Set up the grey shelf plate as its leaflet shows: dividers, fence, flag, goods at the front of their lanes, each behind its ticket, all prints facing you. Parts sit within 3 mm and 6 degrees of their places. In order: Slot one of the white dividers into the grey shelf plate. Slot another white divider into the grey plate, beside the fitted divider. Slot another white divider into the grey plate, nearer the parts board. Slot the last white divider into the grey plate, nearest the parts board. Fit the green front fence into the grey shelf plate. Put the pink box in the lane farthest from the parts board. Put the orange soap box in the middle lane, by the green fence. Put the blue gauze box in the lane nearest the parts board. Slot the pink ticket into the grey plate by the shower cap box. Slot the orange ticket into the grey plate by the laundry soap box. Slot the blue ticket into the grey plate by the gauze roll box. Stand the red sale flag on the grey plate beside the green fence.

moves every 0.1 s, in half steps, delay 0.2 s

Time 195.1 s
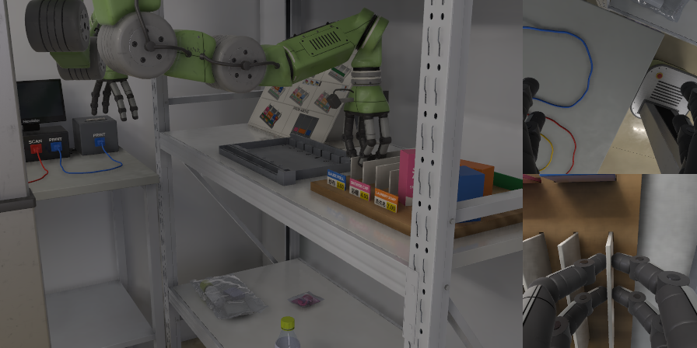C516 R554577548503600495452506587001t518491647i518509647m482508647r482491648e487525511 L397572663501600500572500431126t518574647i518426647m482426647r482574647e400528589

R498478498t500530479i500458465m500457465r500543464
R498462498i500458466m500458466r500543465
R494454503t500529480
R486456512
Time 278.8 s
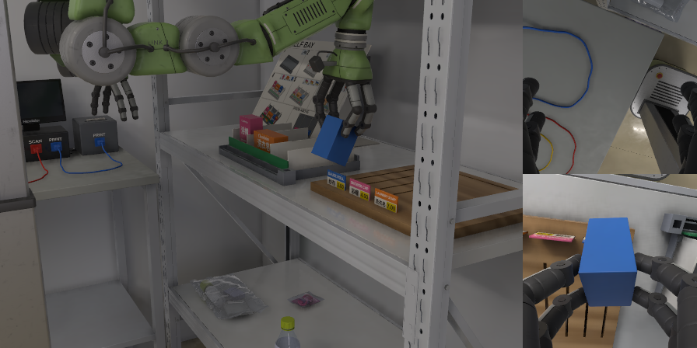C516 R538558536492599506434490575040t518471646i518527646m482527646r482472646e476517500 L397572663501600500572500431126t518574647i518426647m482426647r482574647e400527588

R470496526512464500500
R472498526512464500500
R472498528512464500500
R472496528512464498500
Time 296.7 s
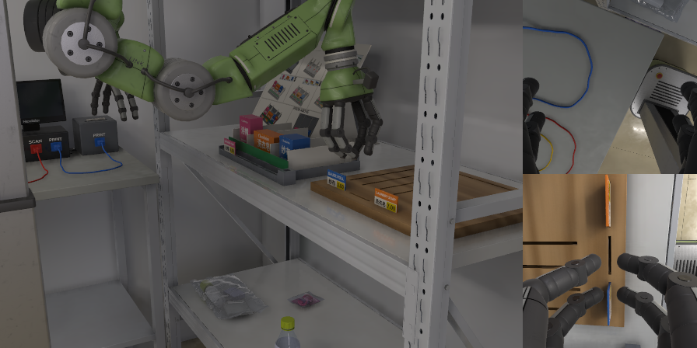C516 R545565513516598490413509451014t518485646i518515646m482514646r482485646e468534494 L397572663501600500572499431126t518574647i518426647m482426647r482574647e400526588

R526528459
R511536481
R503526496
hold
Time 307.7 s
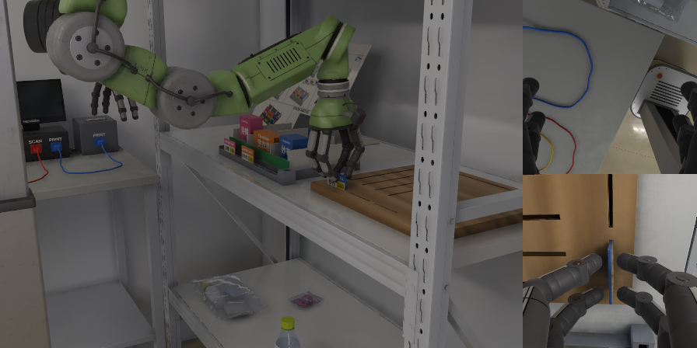C516 R537581532506600503412507452011t518487647i518514647m482514647r482486647e467538496 L397572663501600500572500431126t518574647i518426647m482426647r482574647e400525588

Rt500506500i500494500m500495500r500506500
Rt500502500i500497500m500495500r500506500
Rt500503498i500495497m500497498r500503498
Rt500507497i500490495m500492496r500508496
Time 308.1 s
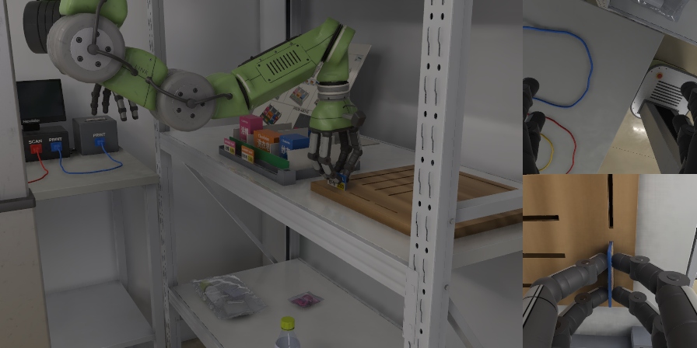C516 R537581532506600503412507452000t518493648i518509648m482509647r482492647e467538496 L397572663501600500572500431126t518574647i518426647m482426647r482574647e400525588

Rt500510495i500486493m500487493r500512493
R498494498t500510495r500513494
R498480498i500486493
R496464499500498498500
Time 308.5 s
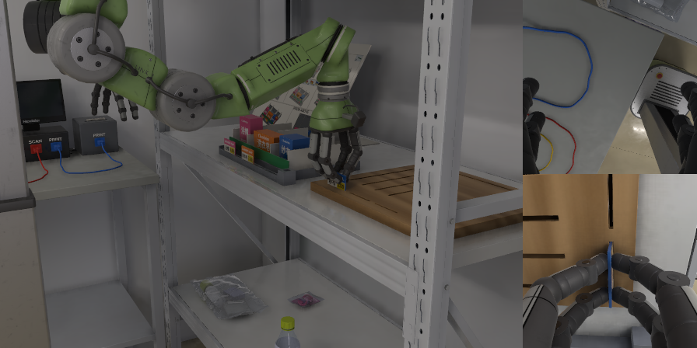C516 R537581532506600503412507452000t518493647i518508647m482507646r482493646e467538496 L397572663501600500572500431126t518574647i518426647m482426647r482574647e400525588

R492460501
R483464504500500498500
R464478513503500496500
R440492522505500495500
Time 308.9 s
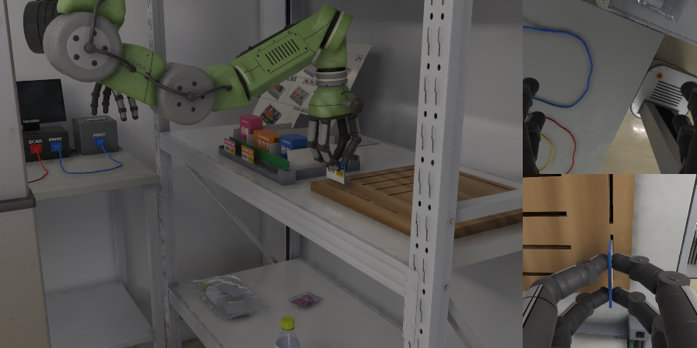C516 R536574532507600503413508452000t518494647i518507646m482507646r482493646e467536496 L397572663501600500572500431126t518574647i518426647m482426647r482574647e400525588

R421500531505502491500
R411500542506500489500
R414500553508500489500
R424500564508500489500
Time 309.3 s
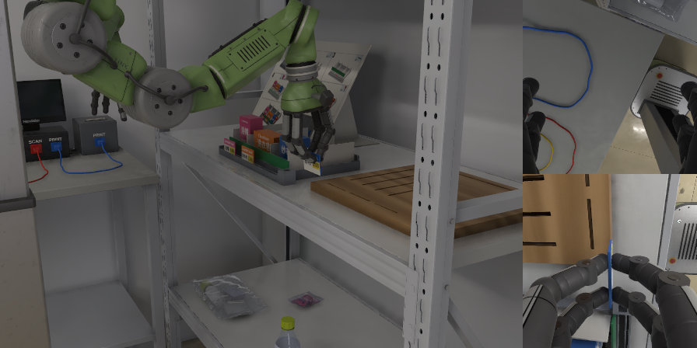C516 R520572540515599507413516453000t518494647i518507646m482507646r482493646e454537491 L397572663501600500572500431126t518574647i518426647m482426647r482574647e400525588

R437502576508500489500
R446504581507500491500
R458506573507500493500
R468512556505500495500
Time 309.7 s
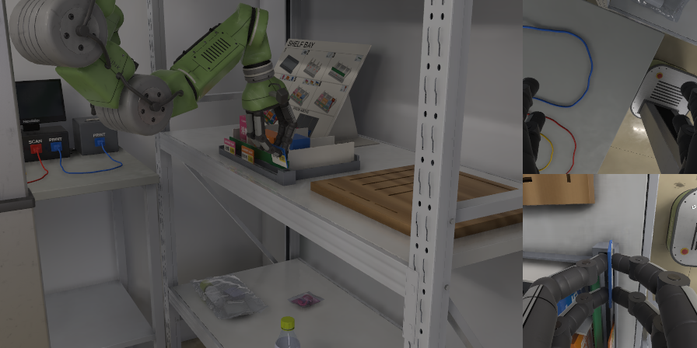C516 R507572554523597511415525454000t518494647i518507646m482507646r482493646e450539489 L397572663501600500572500431126t518574647i518426647m482426647r482574647e400525588

R479520533505500497500
R490526513
R496518501502500498500
hold
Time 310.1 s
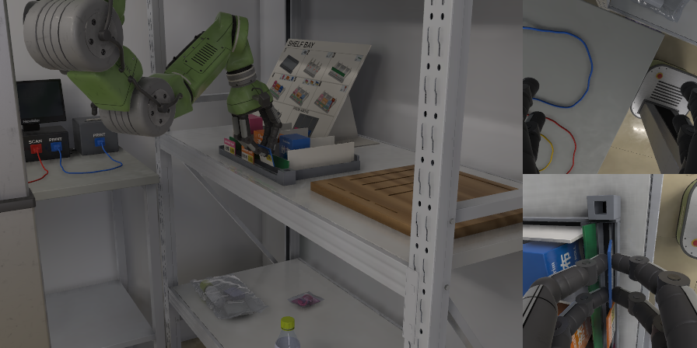C516 R501577565526595514416530455000t518494647i518507646m482507646r482493646e450541492 L397572664501600500572500431126t518574647i518426647m482426647r482574647e400525588

hold
hold
R500500498
R504502499500500502500
R506504499499500504500
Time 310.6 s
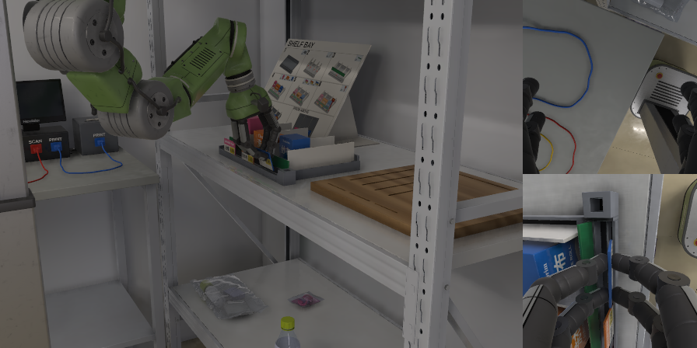C516 R501577565527595514416531455000t518494647i518507646m482507646r482493646e450541491 L397572663501600500572500431126t518574647i518426647m482426647r482574647e400525588

R504506499499500504500
R502508498
R502508498
R504506501
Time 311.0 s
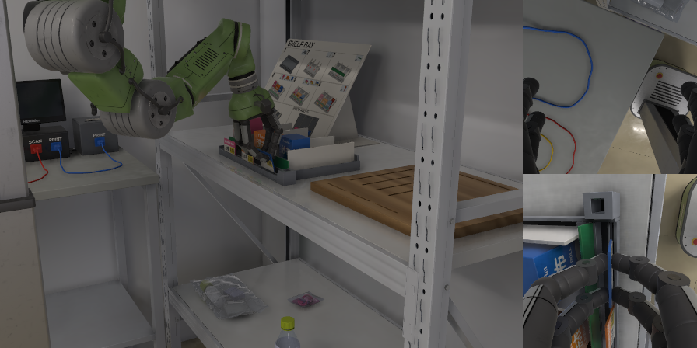C516 R502579565525596514416529455000t518494647i518507646m482507646r482493646e450541492 L397572663501600500572500431126t518574647i518426647m482426647r482574647e400525588

R506506501
R506508501
R506508503
R504508503
